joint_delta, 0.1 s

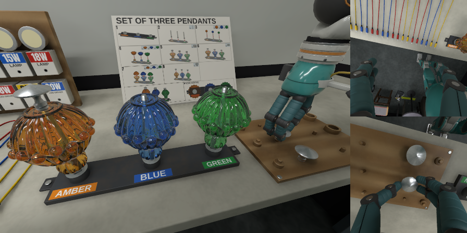R joints 77 88 -87 120 85 -64 -50, 369 -339 43, -1 1 -100, -18 98 1, 29, tips 0 -23 145, 12 23 146, -12 23 146. L joints 10 125 10 117 -55 82 -55, 335 372 292, 0 0 -100, 7 -100 0, 126, tips 0 75 145, 12 -74 147, -12 -74 147. Torso joints 471. Base. Head -18 32. Camera 193 -27 242, 80 -26 -53, -31 -95 0

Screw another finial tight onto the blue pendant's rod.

R525522520516534468487485t500510497i500493498m500491497 L500499500500500500500500 B500500500
